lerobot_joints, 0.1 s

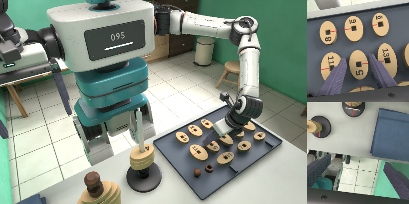R joints -9 119 37 126 -51 92 -131, 300 -290 357, 0 0 -100, 0 -100 0, 128. L joints 89 39 -118 86 -71 79 -140, 394 249 45, -41 0 -91, 1 100 0, 55. Torso joints 372. Base. Camera 750 -251 672, -68 42 -60, 54 84 -2
{"right_j1.pos": -8.9, "right_j2.pos": 119.4, "right_j3.pos": 36.7, "right_j4.pos": 126.3, "right_j5.pos": -51.5, "right_j6.pos": 91.5, "right_j7.pos": -131.2, "right_grip.pos": 100, "left_j1.pos": 89.3, "left_j2.pos": 39.5, "left_j3.pos": -117.9, "left_j4.pos": 85.7, "left_j5.pos": -71.2, "left_j6.pos": 79.4, "left_j7.pos": -140.4, "left_grip.pos": 43, "t1.pos": 371.8, "forward.pos": 0.0, "left.pos": 0.0, "turn_left.pos": 0.0}

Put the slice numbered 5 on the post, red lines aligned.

{"right_j1.pos": -8.9, "right_j2.pos": 119.4, "right_j3.pos": 36.7, "right_j4.pos": 126.3, "right_j5.pos": -51.5, "right_j6.pos": 91.5, "right_j7.pos": -131.2, "right_grip.pos": 100, "left_j1.pos": 88.5, "left_j2.pos": 39.0, "left_j3.pos": -117.9, "left_j4.pos": 85.0, "left_j5.pos": -71.4, "left_j6.pos": 78.8, "left_j7.pos": -140.5, "left_grip.pos": 43, "t1.pos": 371.8, "forward.pos": -0.1, "left.pos": 0.0, "turn_left.pos": 0.0}
